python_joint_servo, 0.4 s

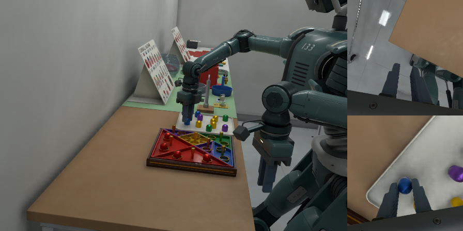R joints 91 51 -112 97 -93 69 -99, 468 -269 32, 0 0 -100, -57 -82 0, 24. L joints 105 108 -109 138 -96 90 -136, 244 395 121, 0 0 -100, 24 -97 0, 20. Torso joints 381. Base. Camera 401 1148 517, 8 -94 -32, -99 -11 8
right.servo_j([1.581, 0.884, -1.955, 1.689, -1.615, 1.199, -1.722])
right.gripper.move(0.024)
left.servo_j([1.830, 1.887, -1.896, 2.402, -1.677, 1.579, -2.374])
left.gripper.move(0.020)
torso.move(0.381)
base.move(0.000, 0.000, 0.000)

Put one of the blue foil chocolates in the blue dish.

right.servo_j([1.703, 0.894, -1.884, 1.806, -1.542, 1.350, -1.639])
right.gripper.move(0.022)
